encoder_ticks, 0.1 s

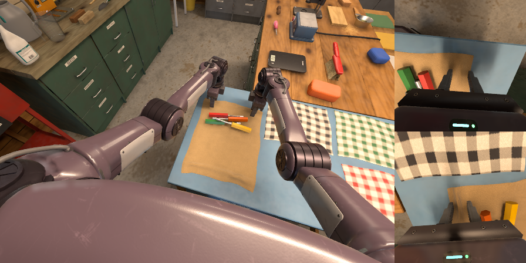R joints 51 -7 -7 34 -7 -85 -72, 669 -114 894, 0 0 -100, -100 1 0, 32. L joints 56 -10 -8 25 -5 -81 -73, 675 89 894, 0 0 -100, 100 -1 0, 37. Torso joints 822. Base. Camera 121 18 1518, 50 14 -86, 27 -96 0
2631,1964,1973,2435,1970,1077,1224,32,2690,1935,1961,2331,1987,1121,1219,37,822,0,0,2048

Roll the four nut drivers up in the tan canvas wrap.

2621,1965,1972,2445,1969,1077,1225,28,2685,1936,1963,2331,1985,1119,1219,27,822,0,0,2048
